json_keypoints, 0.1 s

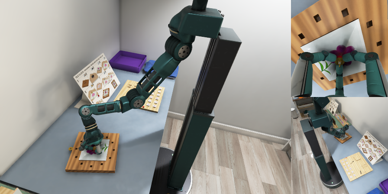R 415 306 24, 1 0 -100, 76 -65 1, 19, tips 0 -18 135, 15 9 135, -16 9 135. Base. Camera 88 841 857, 12 -79 -60, -97 -21 9
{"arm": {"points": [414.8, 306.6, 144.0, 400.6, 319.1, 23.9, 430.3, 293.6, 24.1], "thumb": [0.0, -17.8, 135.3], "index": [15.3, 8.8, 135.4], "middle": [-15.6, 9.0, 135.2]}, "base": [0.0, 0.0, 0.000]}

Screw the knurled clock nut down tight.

{"arm": {"points": [415.1, 306.6, 144.9, 410.5, 317.0, 24.9, 420.5, 295.1, 25.0], "thumb": [0.0, -13.6, 132.7], "index": [9.8, 5.3, 132.4], "middle": [-10.2, 5.5, 132.2]}}
